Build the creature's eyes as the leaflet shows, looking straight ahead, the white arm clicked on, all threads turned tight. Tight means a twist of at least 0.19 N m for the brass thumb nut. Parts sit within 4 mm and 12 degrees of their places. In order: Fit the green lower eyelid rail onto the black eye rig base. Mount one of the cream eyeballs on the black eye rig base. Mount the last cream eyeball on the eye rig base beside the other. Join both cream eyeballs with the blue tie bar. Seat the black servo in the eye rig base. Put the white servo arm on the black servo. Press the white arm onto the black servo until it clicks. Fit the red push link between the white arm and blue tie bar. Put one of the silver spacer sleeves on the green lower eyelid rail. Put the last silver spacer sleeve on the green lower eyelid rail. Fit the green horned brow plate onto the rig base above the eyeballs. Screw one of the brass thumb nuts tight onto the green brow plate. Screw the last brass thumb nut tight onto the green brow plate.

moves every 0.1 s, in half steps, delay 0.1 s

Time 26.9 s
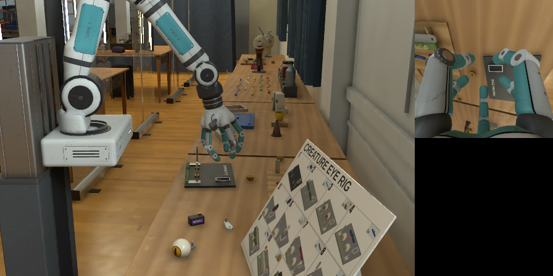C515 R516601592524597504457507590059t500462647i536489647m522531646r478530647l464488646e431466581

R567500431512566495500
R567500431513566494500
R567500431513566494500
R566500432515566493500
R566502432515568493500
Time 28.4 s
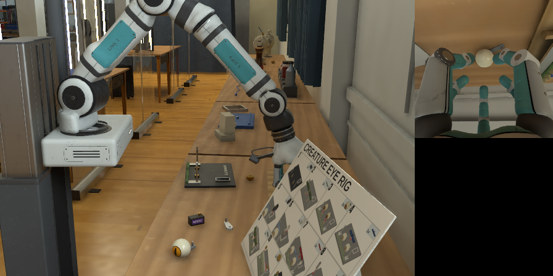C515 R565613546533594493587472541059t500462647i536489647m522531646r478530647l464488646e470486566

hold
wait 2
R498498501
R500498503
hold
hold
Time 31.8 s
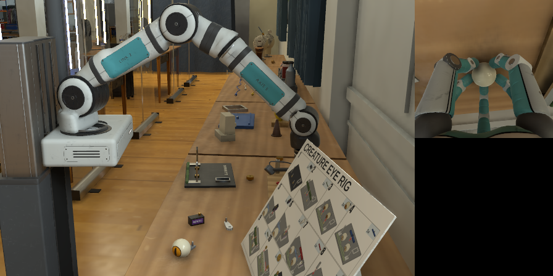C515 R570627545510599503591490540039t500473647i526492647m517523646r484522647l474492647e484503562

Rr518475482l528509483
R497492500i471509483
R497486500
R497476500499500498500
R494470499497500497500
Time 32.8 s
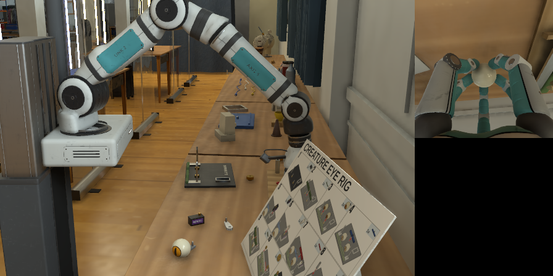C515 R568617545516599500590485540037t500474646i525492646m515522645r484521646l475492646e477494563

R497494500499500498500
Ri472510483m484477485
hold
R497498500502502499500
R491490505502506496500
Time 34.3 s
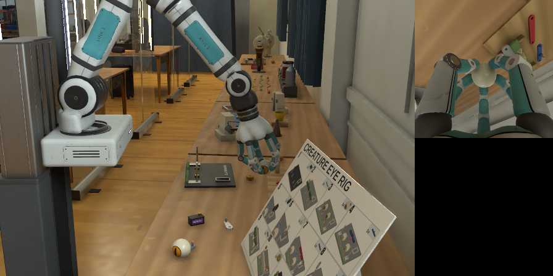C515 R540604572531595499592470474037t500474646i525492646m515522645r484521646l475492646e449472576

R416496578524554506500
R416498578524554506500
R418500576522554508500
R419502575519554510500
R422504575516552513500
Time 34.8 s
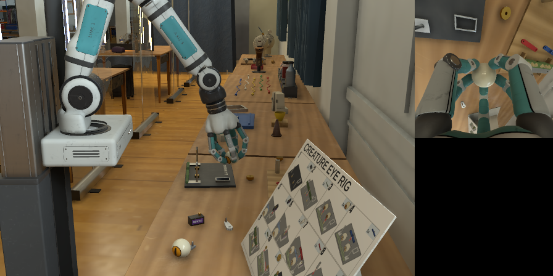C515 R517603594528596504566484427037t500474646i525492646m515522645r484521646l475492646e433466582

R427506571512550514500m485476485r518476483
R433508563507548518500
R445512553499540521500
R459516542492530522500
R472522531488524520500
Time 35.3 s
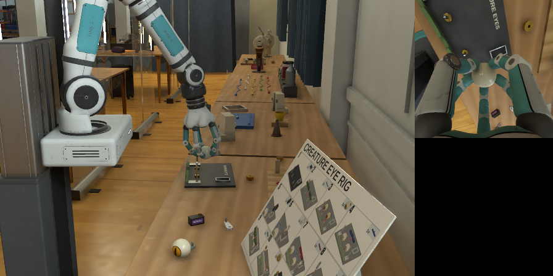C515 R498606613516599500528496404037t500474646i525492646m516522646r485521646l475492646e428466586

R480524522488518517500
R486526512493512514500
R493526504496506508500
R494518499
hold
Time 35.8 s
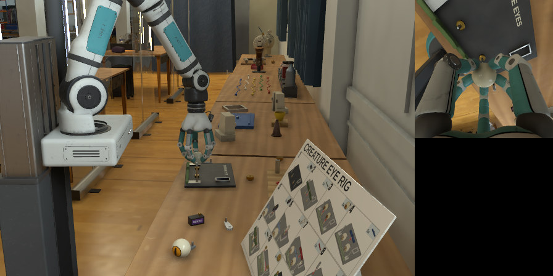C515 R492613618501600490514490401037t500474646i525492646m516522646r485522646l475492646e438469593

hold
hold
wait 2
R500500497
hold
hold
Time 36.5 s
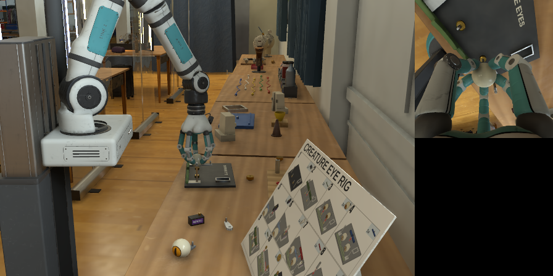C515 R492614618501600490514490401037t500474646i525492646m516522646r485522646l475492646e439470594

hold
R499504498
R499510498
R499510498499502498500
R499508498
R496508498i472511483l527508484
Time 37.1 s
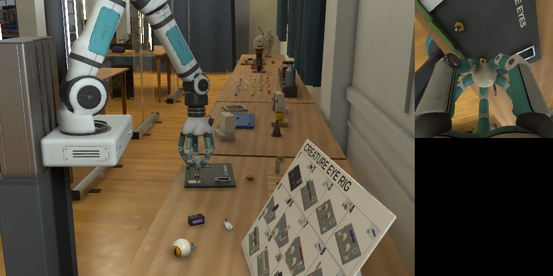C515 R492616618501599490513490401037t500474646i525492646m516522646r485522646l475492646e441470595

R497508497
R499506498
R499506498
R499508498
R499508498
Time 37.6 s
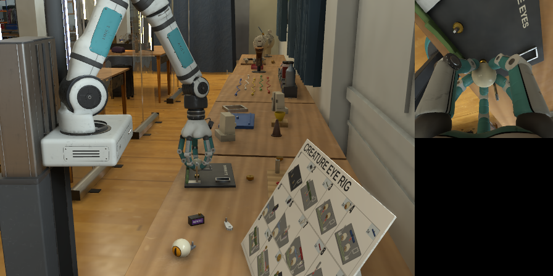C515 R492618618501599489513489401037t500474646i525492646m516522646r484521646l475492646e443471596

R499510498
R499512498
R499510498
R499506498
hold
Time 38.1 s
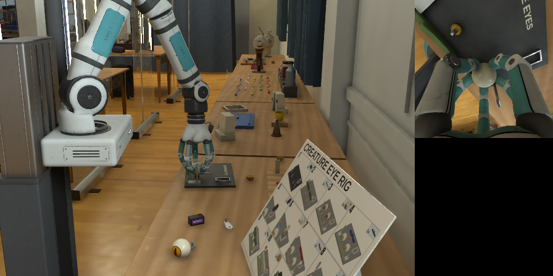C515 R492622618501599489513489401037t500474646i525492646m516522646r484521646l475492646e445473598

hold
hold
Rt500511495i485506493m492487494r509487493l515504493
Rt500499500i499500500m500499500r500499500l501500500
Ri501500500m500501500r500501500l499500500
hold
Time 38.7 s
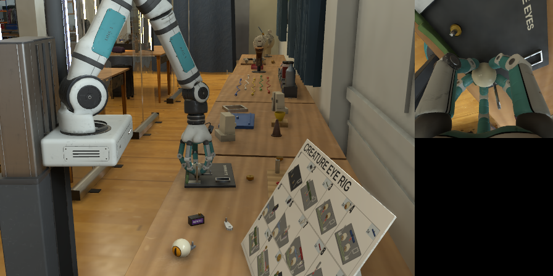C515 R492622618501599489513489401040t500472646i527491647m517523646r484522647l474491647e445473598

Rt500500499i500500499m500500499r500500499l500500499
Rt500499499i500500499m500500499r500500499l500500499
Rt500495500i504499500m503503500r497504500l495498500
Rt500492500i508498500m505506500r495507500l492497500
Ri507498500r496506500
Rt500497501i504499500r498503500l494498501
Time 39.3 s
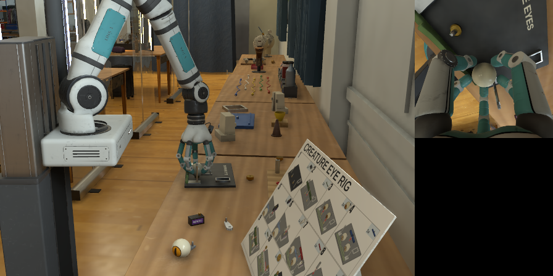C515 R492622618501599489513489401052t500466646i532490647m520528646r480528646l469490646e445473598

Ri501499500m500500501l496499501
hold
R497500497l497499501
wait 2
R499484498
R500466497502498499500t500499499i501500500m501501499r499501500l496499501
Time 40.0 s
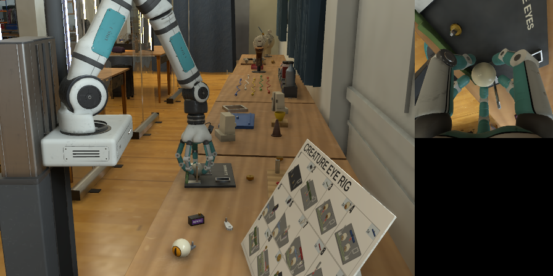C515 R492622618501599489513489401056t500464647i535489647m521529647r479529646l465488646e445473598

R506448485503498495500t500498499i502500500m501502499l498500500
R510436465502500490500t500498500m501502500l499500500
R522436435504498483500l501500500
R533440408508496478500
R535444395506496476500
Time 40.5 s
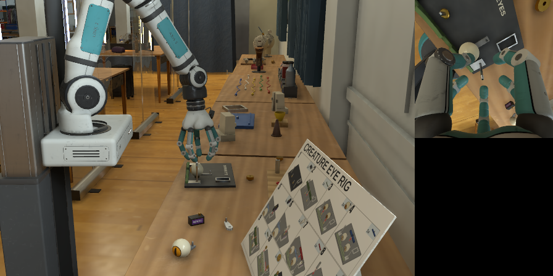C515 R496607608511599493514492401059t500462647i536489647m522531647r478530646l463488647e432467588

R533448392505496478500
R526454387502496480500
R521462384499498483500
R514472379495498488500
R507480377492498491500
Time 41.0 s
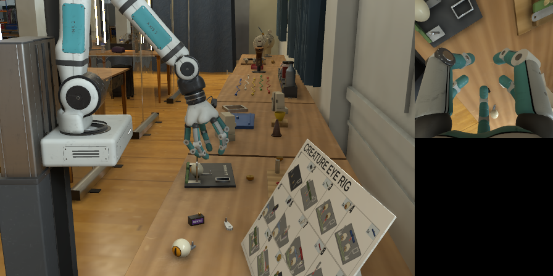C515 R504594578529596498516493402059t500462647i536489647m522531647r478530646l464488647e413464578

R500488375489498496500
R493496376487498500500
R487504375487498503500
R479510377488500505500
R473516380489500506500
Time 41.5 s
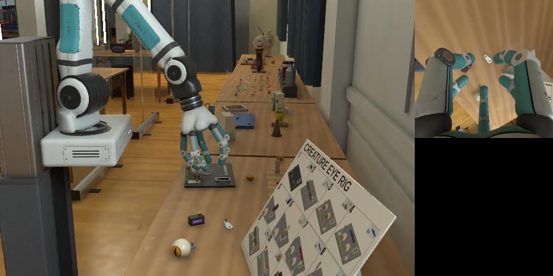C515 R502593544531595490518484403059t500462647i536489647m522531647r478530646l464488647e414464578

R465522383489500509500
R455530387491498510500
R450534390493498511500
R447538396495500512500
R449542404495500512500
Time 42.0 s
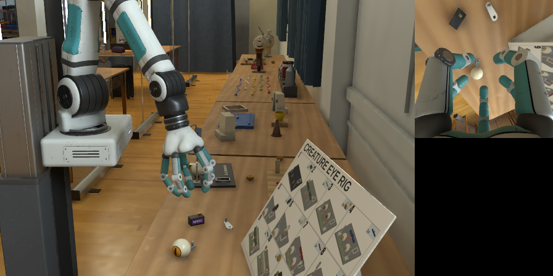C515 R491600513523596484521479405059t500462647i536489647m522531647r478530646l464488647e423465569

R460546424496500511500
R475548445496500508500
R492544468498500504500
R498534486
R499516496
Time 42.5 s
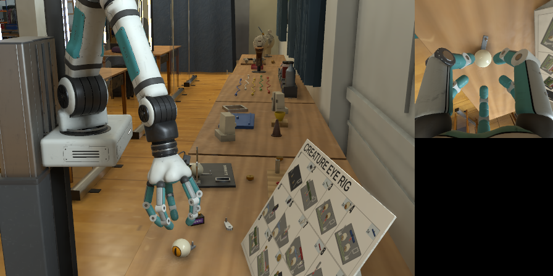C515 R484612497517597482523479405059t500462647i536489647m522531647r478530646l464488647e432469555

hold
hold
hold
R500500500
hold
R502504499503500503500
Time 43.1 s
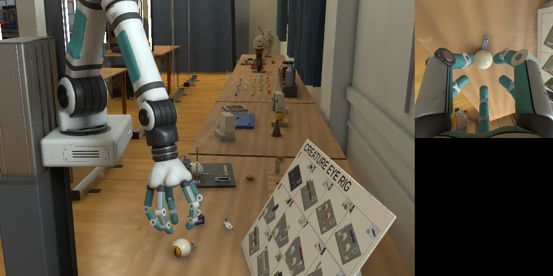C515 R484613496516597482523479405059t500462647i536489647m522531647r478530646l464488647e434470553

R503510497505500506500
R503518495509500508500
R505524493512500511500
R508528491514500514500
R509530492516500516500
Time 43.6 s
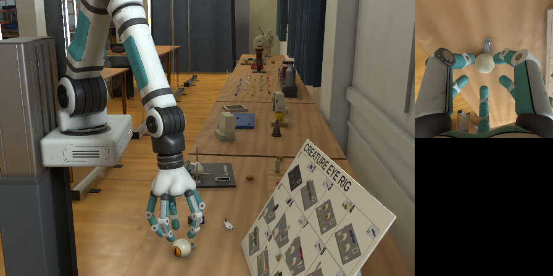C515 R485618495509599490524488404059t500462647i536489647m522531647r478530646l464488647e438473548

R508530494513500513500
R503532495509500508500
R500526497507500505500
R500516500
R500508500
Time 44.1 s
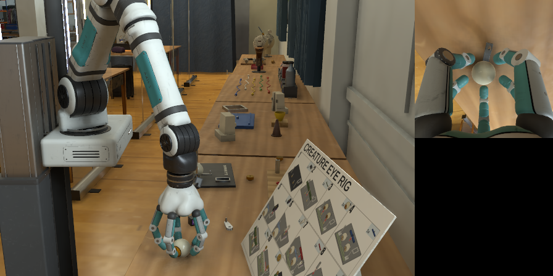C515 R486626494500600500525500403059t500462647i536489647m522531647r478530646l464488647e447481539

R498502501
hold
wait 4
R500498503
hold
hold
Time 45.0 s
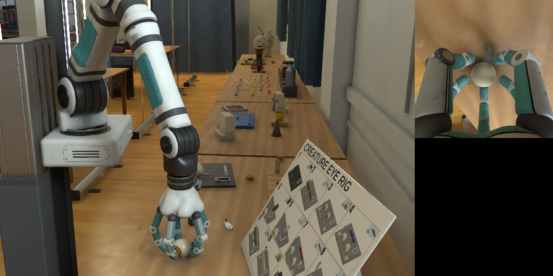C515 R486627494500600500525500403059t500462647i536489647m522531647r478530646l464488647e447481539

hold
Rt500504500i497501500m498497500r502497500l504502500
Rt500507500i493502500m496494500r504495500l507503500
Rt500510500i490503500m494492500r506492500l510503500
Rt500511500i489503500m493491500r506491500l511503500
Rt500506500i495501500m497495500r503496500l506502500
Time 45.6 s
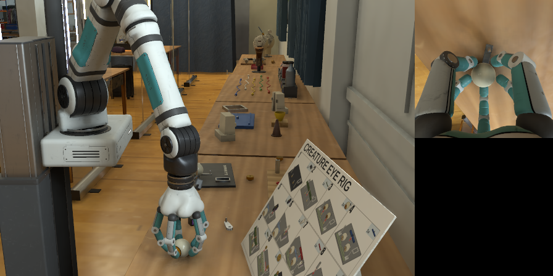C515 R486627494500600500525500403044t500471647i529491647m518525647r482525647l471491647e447481539

Rt500501500i495501500m500499500r500499500l501501500
Rt500509496i489503495m493490494r507490495l512504494
Rt500517491i479507488m486481487r513481488l523507487
Rt500520489i475508485m484477485r516477485l527508484
Rt500516492i480507489m487482489r513482489l522507488
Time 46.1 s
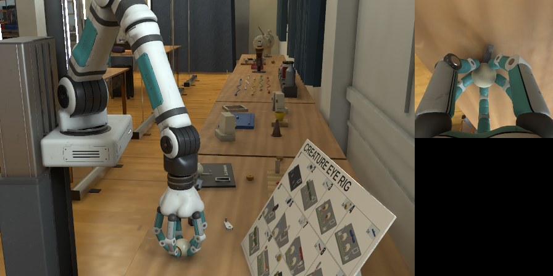C515 R486627494500600500525500403037t500474646i525492646m515522646r484522646l475492647e447481539

R498496501t500515493l521507489
R498492501
R497484503
R497474503499500498500
R497464503496500495500
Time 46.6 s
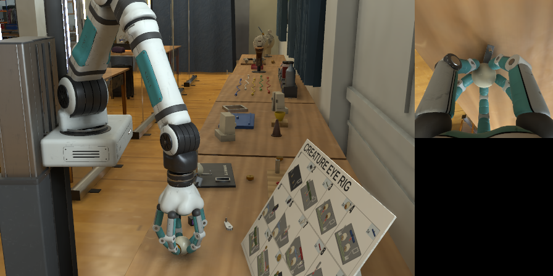C515 R486625494500600499525499403037t500474646i525492646m515522646r484522646l475492646e446480540

R495458504492500494500
R494460505492500494500
R495468504495500494500
R497480503t500516492i479506488m487480488r514481488l523507488
R498492501499500498500t500515493i480506489m488482489r513482489l521506489
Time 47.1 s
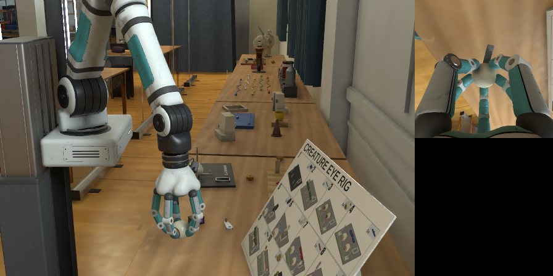C515 R486615495505600494524493403037t500474646i525492646m515522646r484522646l475492646e440474547

hold
hold
hold
R504494515499502498500
R510490531499504496500
R520486549498508491500
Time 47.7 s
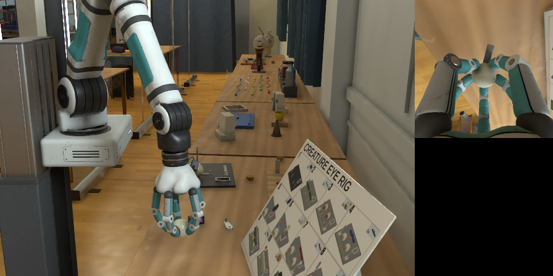C515 R486615496506600493524492403037t500474646i525492646m515522646r484522646l475492646e439473548

R525482565498512488500
R532478585500516484500
R536474600500518482500t500516492i479507488m487481488r514481488l522507488
R537474607500520482500
R536476608504520483500t500518491i476508486m485478486r516479486l525508486
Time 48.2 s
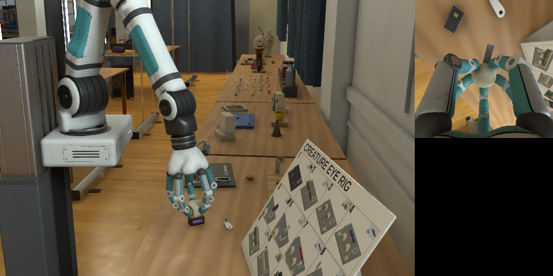C515 R494610516517598490510488401037t500474646i525492646m515522646r484522646l475492646e434468561

R532480611507520484500t500520489i474508484m483476484r517477483l528509483
R528482612508520485500t500521488i473509483m483475483r518475482
R524484613511518488500l529509483
R522488614512518490500t500521489r518476483
R516492617515520493500
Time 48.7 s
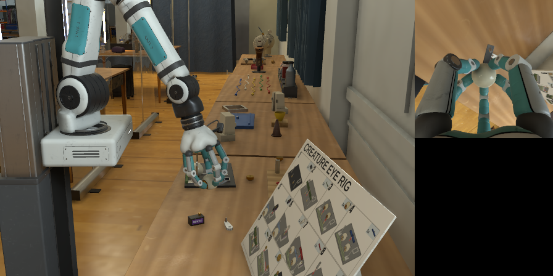C515 R503605546528595491490493401037t500475646i525492646m515522646r484522646l475492646e426465573

R511494616517520496500
R505496615519520497500
R499500618518518500500
R494504617517518504500
R491504617515520508500
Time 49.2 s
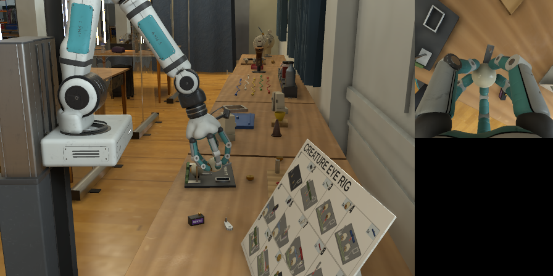C515 R506603579531595498471508405037t500475646i525492646m515522646r484522646l475492646e423464578

R485506617512520511500
R481508615510520515500
R474512613507520518500
R468512612504520520500
R465512608501520523500
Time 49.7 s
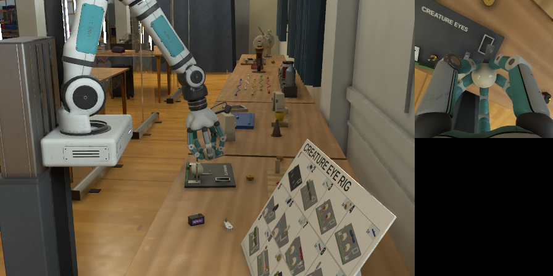C515 R501606611520598502452511413037t500475646i525492646m515522646r484522646l475492646e429466585

R464514600501520523500
R471518584501516520500
R477522563500512516500
R485524538501508510500
R493522516501504504500t500518491i475508486m484478486r516478486l525508486
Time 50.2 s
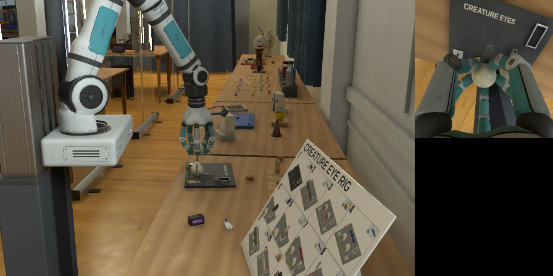C515 R492611636502600499437500422037t500475646i525492646m515522646r484522646l475492646e438470597

R497512505t500516492i478507488m486480488r514480488l522507488
Rt500515493i480506489m487482489r513482489l520506489
R499498498
hold
hold
hold
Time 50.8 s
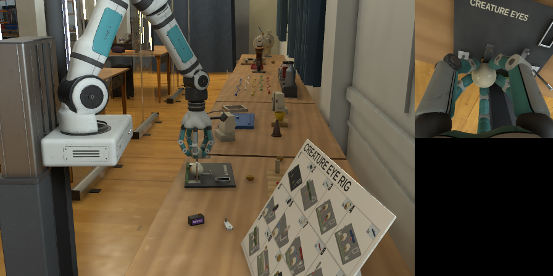C515 R491614638500600499436499423037t500474646i525492646m515522646r484522646l475492646e441472600

R499498496
hold
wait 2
R500504497
R500510497501500502500
R500512497
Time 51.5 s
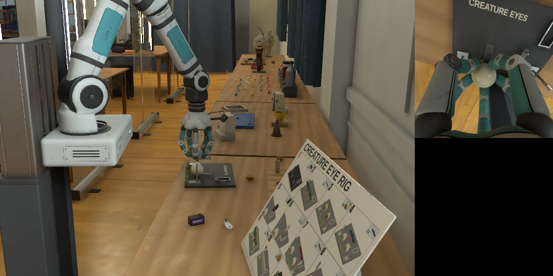C515 R491615638500600499436499423037t500474646i525492646m515522646r484522646l475492646e441472600

R500510497
R499506498
R499504498
R499506498
R499506498
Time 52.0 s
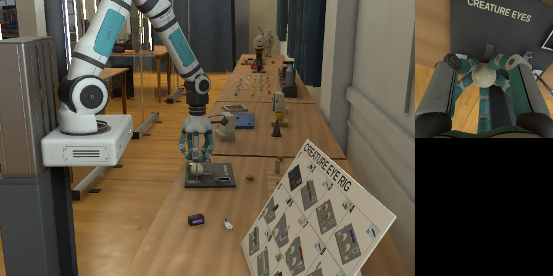C515 R492618638499600500436499423037t500474646i525492646m515522646r484522646l475492646e444473602

R499506498
R499508498
R497512497
R497514497
R499510498
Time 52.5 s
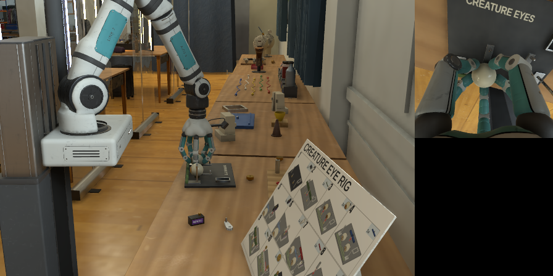C515 R492621638499600500436499423037t500474646i525492646m515522646r484522646l475492646e445474603

R499504498
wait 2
R499500498t500511495i485505492m490486493r510486492l516505493
Rt500504499i495502498m497495498r504495498l505502498
Rt500499500i500500501m500501500r500501500l499500500
Ri501500500
Rm500500499r500500499
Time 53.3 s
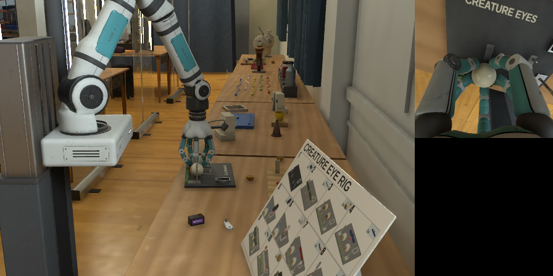C515 R492622638499600500436499423041t500472647i527492647m516524647r483524647l473492647e447475604

Rt500499499m500500499r500500499l500500499
Rt500497500i502499500m502502500r498502500l498499500
Rt500492500i507497500m504505500r496505500l493497500
Rt500492500i508497500m505506500r494507500l492497500
Rt500495500i505498500m503503500r494507500l495498500
Rr496506500
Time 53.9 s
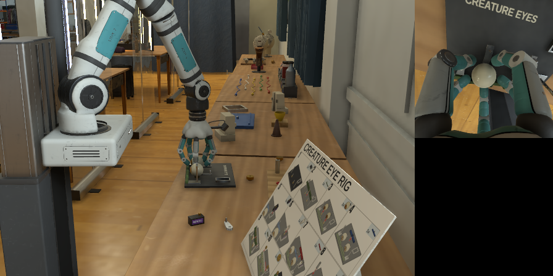C515 R492622638499600500436499423055t500465646i533489647m520529646r479529646l467489646e447475604

Rr497504501
Rr500500501
Rr501498501
Rr502498500
Rr502498500
Rr502498500
R499496498
R499482498r501498500
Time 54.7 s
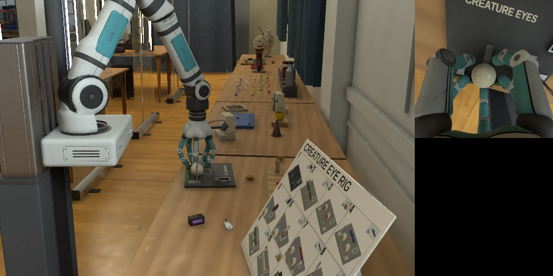C515 R492622638499600500436499423057t500464647i534489647m521529646r478531647l466489647e447475604

R502466496t500502500i498500500m499499500r501498500l501501500
R518452490502504493500t500505500i495501500m497496500r503496500l505502500
R537444482507506486500t500508500i492503500m495494500r504494500l508503500
R564450470511508478500t500510500i490504500m494492500r506492500l510503500
R588464458513512471500t500511500i489504500m494491500r507491500l511503500
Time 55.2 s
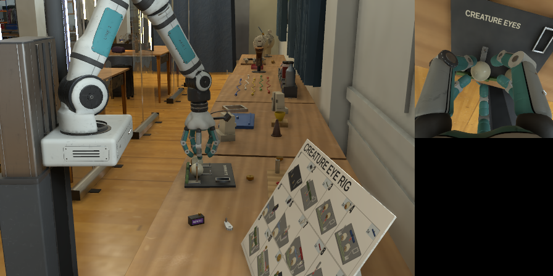C515 R496613636504600502434504425048t500469647i530490647m519526646r481526647l470490647e441471598

R601472452513514471500t500511500i489504500m493490500r507490500l511504500
R605476451512514474500t500505500i494502500m494491500r505493500l507502500
R609482453510514481500t500505500i494502500m497496500l505502500
R611488452507514486500t500501500i497501499m499499499r502498499l502501499
R612492451502514490500t500507497i490503495m495493495r506492495l509503495
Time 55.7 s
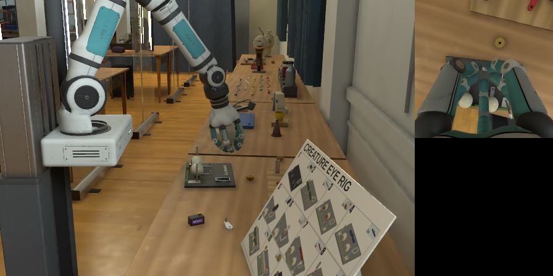C515 R524605625527596511429528435020t500481647i518495647m510514647r489515647l482494647e443470591

R612496451499514496500t500502500i498500500m499499500r501498500l502500500
R611498452499516498500t500505498i493502497m496494497r504494497l507502497
R611500452499516498500t500510494i486505491m491488491r509488491l514505491
R611498452500514497500t500499501i503499501m501501501r499502501l498500501
R611498452500514497500m503504503r497504503l495499503
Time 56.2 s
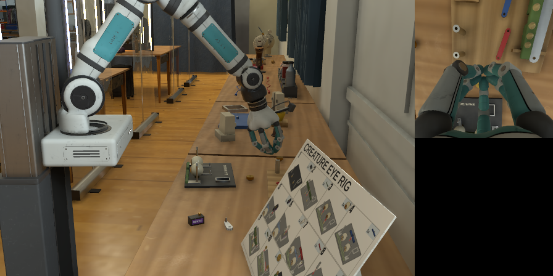C515 R556604611532594508422531446006t500488644i509497644m506509643r494508644l490497643e460479589

R609498453500514497500
R602502457500514500500
R584514467500510500500
R563526479500508497500
R537528488
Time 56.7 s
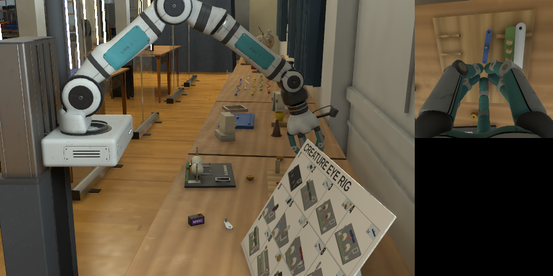C515 R585606600532595504416531456014t500485647i515495646m509512646r491512646l486496646e478494586

R517524496
R506512498
hold
hold
R497498500
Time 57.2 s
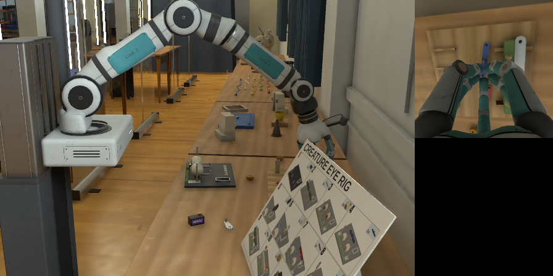C515 R591611598534594503415532457014t500485647i515495646m509513646r491512647l485496646e483499586

hold
hold
R500502497499500506500
R503508497499500511500
R507512499499500514500
R510516499500500518500
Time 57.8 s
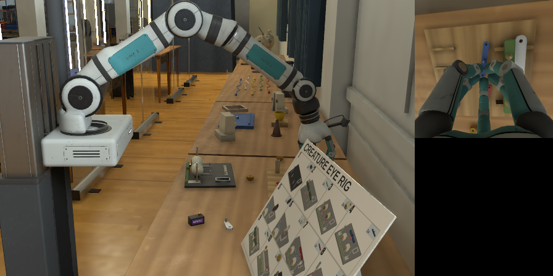C515 R591613598530595503414528457014t500485647i515495646m509513646r491512647l485496646e484502586

R511520501499500524500
R514522501498500525500
R514522501496500524500
R510520499497500521500
R504522499499500514500
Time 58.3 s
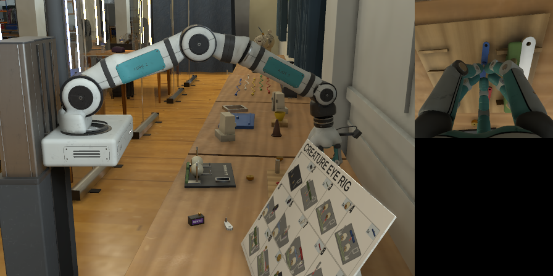C515 R595619599509600501410508457014t500485647i515495646m509513646r491512647l485496646e494520588

R502524499501500510500
R502518499499500506500
R499512498
hold
hold
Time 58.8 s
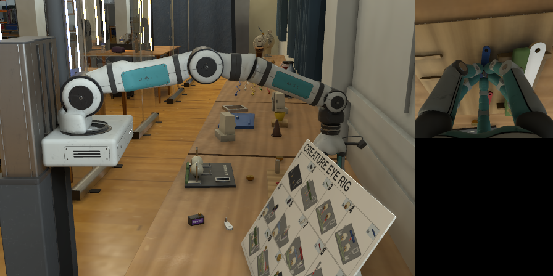C515 R596624599499600500410499457014t500485647i515495646m509513646r491512647l485496646e498533588

hold
R499498498
hold
Rt500502500i499500500m499499500r501499500l501500500
Rt500505500i496501500m497496500r503496500l504501500
